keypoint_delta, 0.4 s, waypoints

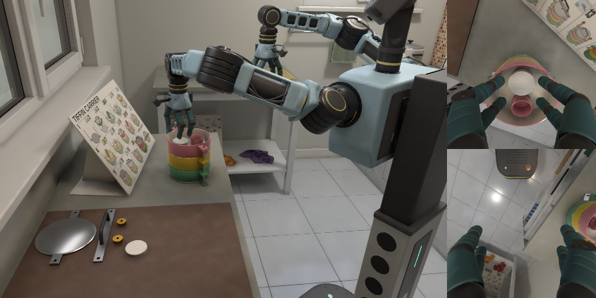R 158 335 1256, 0 100 0, -79 0 -61, 112, tips 19 -66 131, 19 66 131, -19 66 131, -19 -66 131. L -135 462 1077, 0 100 0, -58 0 81, 48, tips 19 32 130, 19 -32 131, -19 -32 131, -19 32 131. Base. Camera 636, 1 44 90, 100 -2 0

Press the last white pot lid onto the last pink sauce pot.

R500500500 L485480415496500500501499493t499502500i500497501m500497501r500503501 B500500500
